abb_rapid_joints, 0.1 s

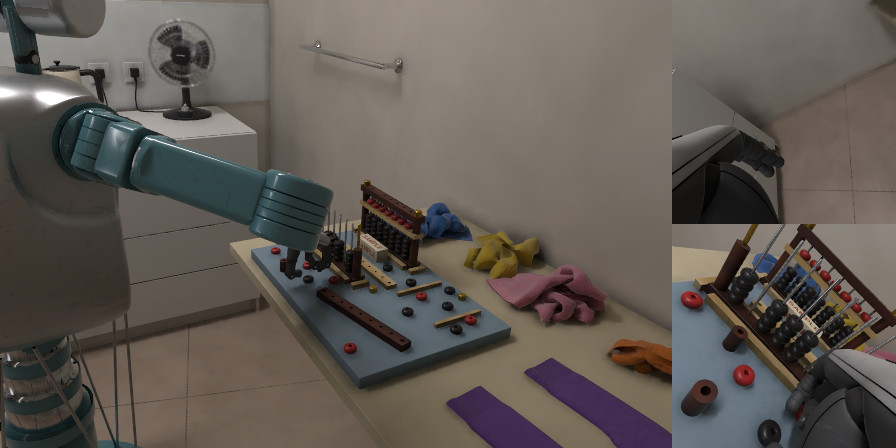R joints 72 81 -90 135 28 -69 89, 418 -345 839, 0 1 -100, 94 -33 0, 21, tips 17 22 106, 17 72 108, 6 43 74. L joints -24 45 21 144 39 -80 26, 318 345 825, -14 -1 -99, -99 0 14, 96, tips 15 12 123, 21 -106 124, 4 -106 125. Torso joints 258. Base. Camera -330 -959 1385, 74 54 -40, 61 -79 4
T_ROB_R: MoveAbsJ [72.1,80.9,-90.1,134.7,28.3,-68.9,89.2], vmax, fine, tool0;
T_ROB_R: g_MoveTo 21.0;
T_ROB_R: Set_thumb [17.0,21.7,106.2];
T_ROB_R: Set_index [16.7,72.0,107.8];
T_ROB_R: Set_middle [5.9,43.4,74.4];
T_ROB_L: MoveAbsJ [-24.3,45.1,20.6,143.8,38.7,-80.2,25.7], vmax, fine, tool0;
T_ROB_L: g_MoveTo 96.0;
T_ROB_L: Set_thumb [15.1,12.0,123.1];
T_ROB_L: Set_index [21.2,-105.6,124.2];
T_ROB_L: Set_middle [4.1,-106.2,125.3];
Set_torso [258.1];
Set_base [0.0,0.0,0.0];

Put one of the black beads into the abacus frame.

T_ROB_R: MoveAbsJ [70.6,80.1,-90.8,133.9,26.0,-68.2,90.6], vmax, fine, tool0;
T_ROB_R: Set_thumb [17.0,21.6,106.2];
T_ROB_R: Set_index [16.8,72.2,107.5];
T_ROB_R: Set_middle [5.8,43.4,74.4];
